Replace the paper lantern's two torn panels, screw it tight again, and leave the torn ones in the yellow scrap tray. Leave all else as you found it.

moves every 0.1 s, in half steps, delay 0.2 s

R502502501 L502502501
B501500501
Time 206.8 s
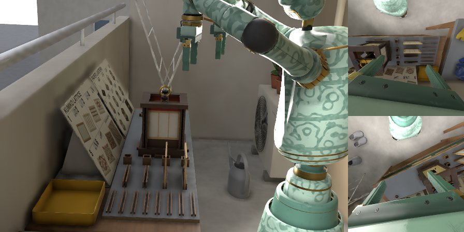C518 R551571673501600500476500403110e583528736 L517566581501600499478500403110e561532527

B504501504
B509502509
B513504513
R497502498 B516505517
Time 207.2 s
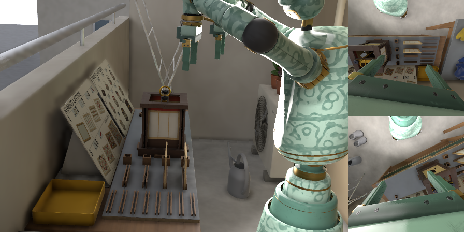C518 R550571673501600500477500403110e582528736 L517566580501600499478499402110e561532526

L499502497 B519505520
B522506522
B523507523
B523507525
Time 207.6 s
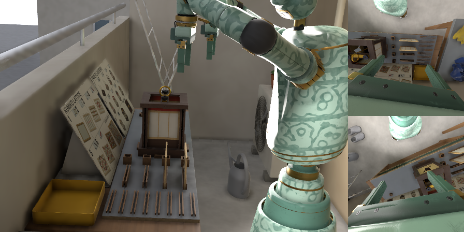C518 R542571667501600500482500402110e570528732 L513566574501600499483500401110e559532522

B524506525
B523506524
B521506521
B519505519
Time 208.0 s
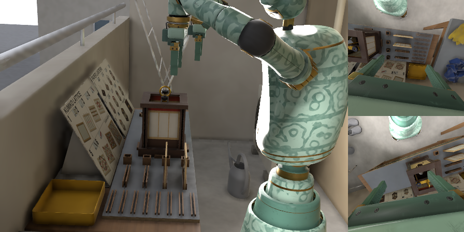C518 R527571658501600500490500401110e552528726 L506566562501600500491500400110e556532515

B516504516
B512503512
B508502508
hold
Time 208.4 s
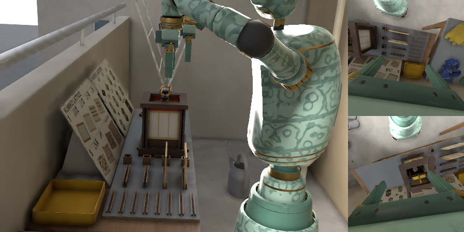C518 R518571651501600500495500400110e538528720 L502566554501600500496500400110e555532510

hold
hold
R500502500500512500460 L505508503500512500460
R496506500500530500460 L508516505500528500460
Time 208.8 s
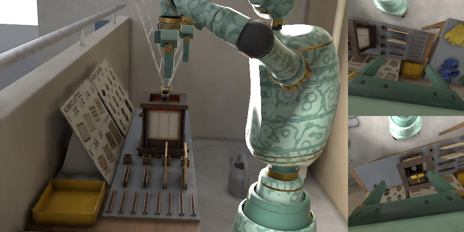C518 R516571650501600500496500400110e535528718 L501566553501600500497500400110e555532509

R494508498500552500460 L516526513502552501460
R493508500500574500460 L522536517501572503460
R493510500500586500468 L526542519499584502466
R490512501499590502500 L527544520500588500500
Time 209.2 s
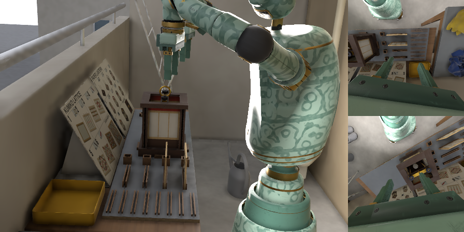C518 R515572650501600500467500406067e534529718 L504570555500600500469500405049e554535507

R490512501499594502500 L528546523500592500500
R490510501500594500500 L526546522500592500500
R491510499500592500500e491518496 L526544519500588500500
R491510499500592500500e489522495 L524540518500580500500
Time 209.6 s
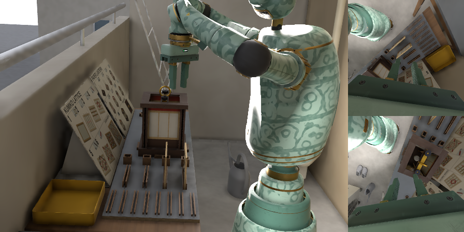C518 R513574650500600500415500448038e533532718 L509579560500600500416500445030e553543505

R490510501500594500500 L519530515500560500500
R490512501500594500500 L512520510500538500500
R490512501500592500500 L507510504500518500500
R491510499500592500500
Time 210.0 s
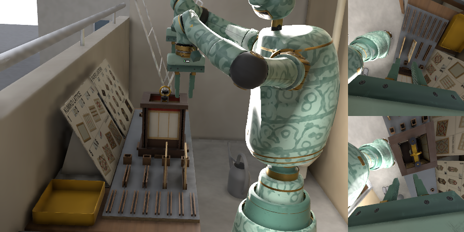C518 R510576650501600500401500515038e531536717 L514586563500600500400500495030e552551504

R489510498500594500500
R490512501500594500500e489524491
R490512501500592500500
R491512499500592500500
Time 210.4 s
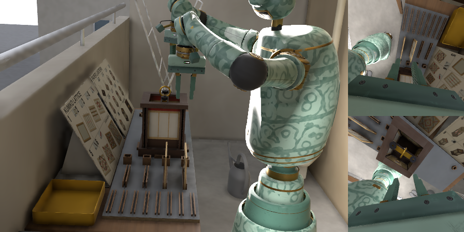C518 R508578650501600500435500576038e529540716 L514587563500600500400500500030e552552504

R491512499500592500500
R490510501500594500500
R490510501500594500500
R491512499500592500500
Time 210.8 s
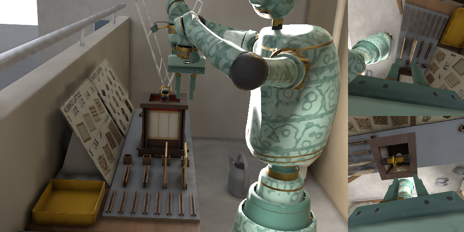C518 R506580650501600500498500600038e527546716 L514587563500600500400500499030e552551504

R491510499500592500500
R490510501500594500500
R490510501500594500500e498504496
R490512501501592498500e500500500
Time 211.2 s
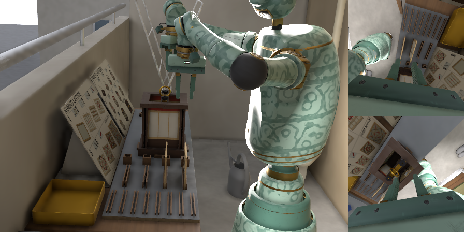C518 R503582650500600500563500577038e526550714 L514587563500600500400500499030e552551504

R490510501500592500500e498504496
R491512499500592500500e498504496
R491510499500592500500e498506496
R491510499500590500500e500504500
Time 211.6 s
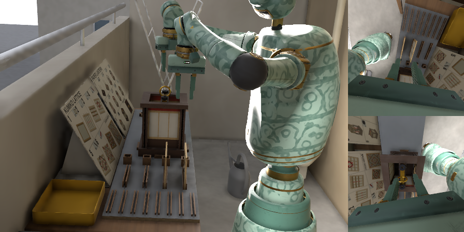C518 R501584650500600500598500518038e525552714 L514587563500600500400500499030e552551504

R491512499500578500500e500504500
R493514500500562500500
R497512501500536500500
R500510500500516500500
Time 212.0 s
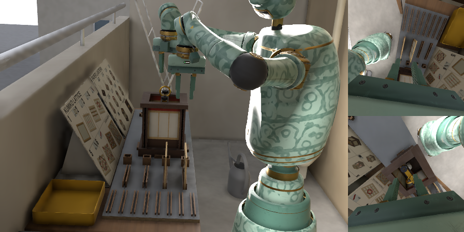C518 R499586650500600500590500457038e525553713 L514587563500600500400500499030e552551504

hold
hold
hold
hold
hold
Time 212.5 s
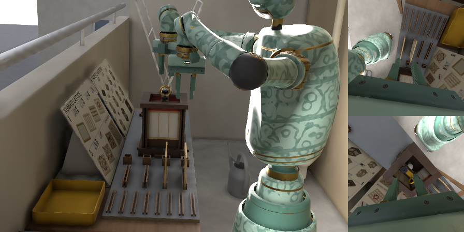C518 R498588650500600500585500447038e525555713 L514587563500600500400500499030e552551504

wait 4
R501508503500504500500
R500518504500510500500
R498532506498518499500 L502502501
R498544506500522500500
R498550506500520500500
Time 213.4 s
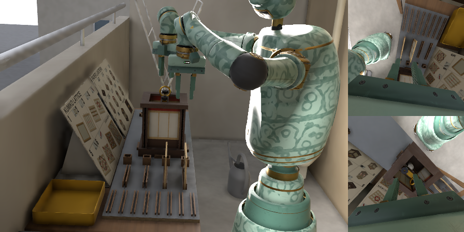C518 R498590650500600500582500442038e525556713 L514587563500600500400500499030e552551504

R500550504500514500500
R501546503500508500500
R502540501
R502528501
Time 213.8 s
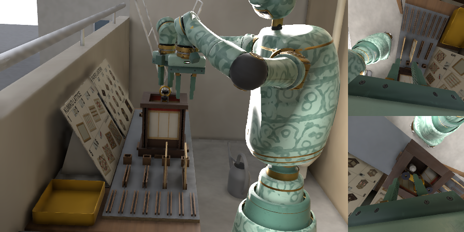C518 R498600651500600500574500432038e525564715 L514587564500600500400500499030e552551504

R502518501
hold
R500504500
R500502500499500502480
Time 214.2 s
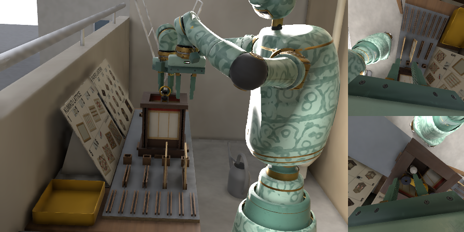C518 R498606651500600500573500432038e526568715 L514587564500600500400500499030e552551504

hold
hold
hold
hold
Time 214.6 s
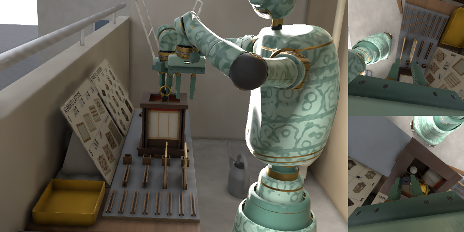C518 R498606651500600499573500432025e526569716 L514587564500600500400500499030e552551504

hold
R500500500500454500490
R500500500502406501500
R500500500502390501500
R500500500502388501500
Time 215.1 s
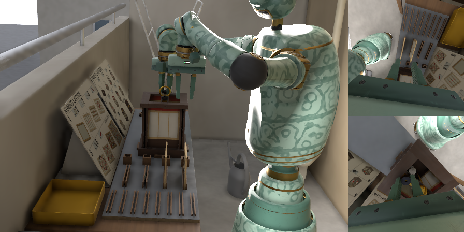C518 R498606651500600499587500451025e526568716 L514587564500600500400500499030e552551504

R500500500501388503500
R501500498501390503500
R503500499501390503500
R503500499501388503500
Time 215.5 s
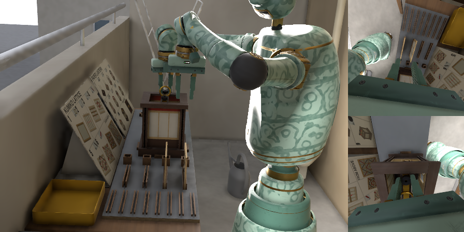C518 R498606651501600500595499532025e526561717 L514587564500600500400500499030e552551504

R503500499499388502500
R503500499499390502500 L503502499
R503500499500388500500
R503500499502388501500e501484498
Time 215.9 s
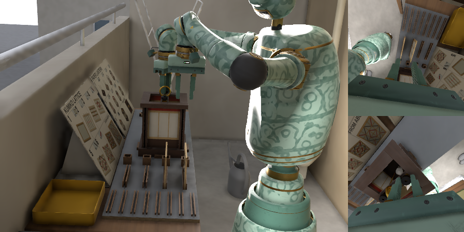C518 R498606651500600500540500592025e526556717 L514587564500600500400500499030e552551504

R503500499501388503500
R502500501500390500500
R502500501500390500500
R502500501502390501500
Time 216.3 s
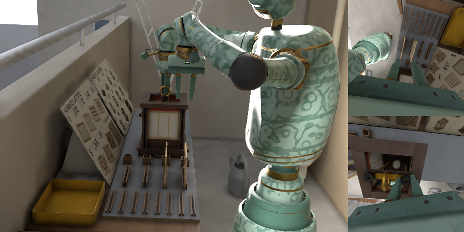C518 R498606651500600500459500591025e527552717 L514587564500600500400500499030e552552504

R502500501502390501500
R502500501502390501500
R502500501502388501500
R502500501502388501500
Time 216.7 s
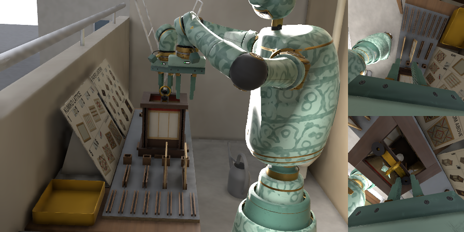C518 R498606651500600500405500531025e527547717 L514587563500600500400500499030e552552504

R502500501501388503500
R502500501501388503500
R500500500502390501500
R500500500502390501500
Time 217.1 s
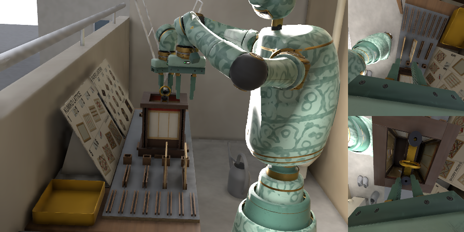C518 R498606651500600500413500450025e528544716 L514587563500600500400500499030e552552504

R500500500502388501500
R500500500502396501500
R500500500500436500500
R500500500500476500500
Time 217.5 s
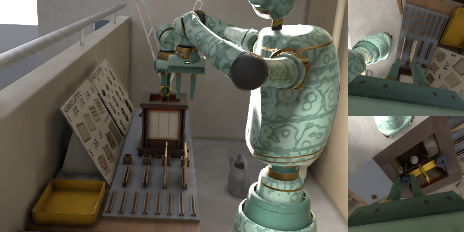C518 R498606651500600500478500402025e529541716 L514587564500600500400500499030e552552504

hold
hold
R500500500500500500510
R500500500500506500508
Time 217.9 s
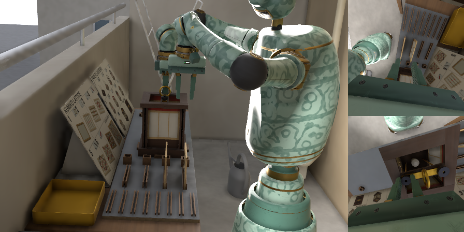C518 R498606651500600500497500400025e529540716 L514587564500600500400500499030e552552504

R500500500500544500500
R502500501500586500500
R502502501500606500500
R502502501500612500500e497518505
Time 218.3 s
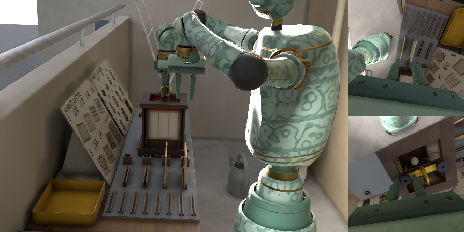C518 R498605651500600500475500403033e529540716 L514587563500600500400500499030e552552504

R501502498500612500500
R502502501500612500500
R502502501500610500500
R502502501497610501500
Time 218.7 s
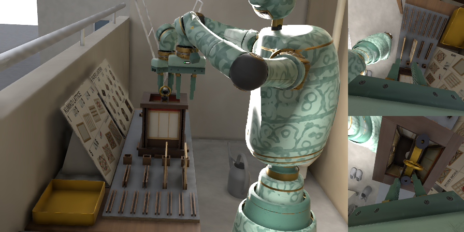C518 R498605651500600500412500453033e528543716 L514587564500600500400500499030e552552504

R500502500499610502500
R502502501500610500500
R501500498498610499500
R501502498498612499500
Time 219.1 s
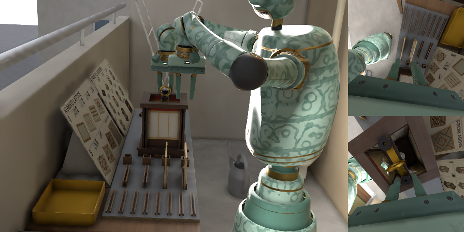C518 R498605651500600500406500534033e528546717 L514587564500600500400500499030e552552504

R502502501500612500500
R502502501500612500500
R502502501500612500500
R500502500500610500500e497524501
